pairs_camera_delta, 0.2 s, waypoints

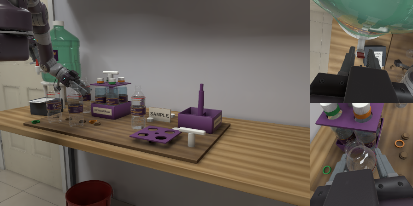R -336 -59 1217, 81 59 6, -8 21 -97, 60. L -634 -238 1338, 18 84 50, 88 9 -47, 30. Base. Camera 315, 0 -98 -20

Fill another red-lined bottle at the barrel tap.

R: position x=-29 y=-23 z=+2 rotation rx=+1.0 ry=-8.0 rz=-1.5 grip=-3 | L: position x=-1 y=+0 z=-2 rotation rx=+0.0 ry=-0.1 rz=+0.4 | base forward=+0 left=+0 turn_left=+0.0
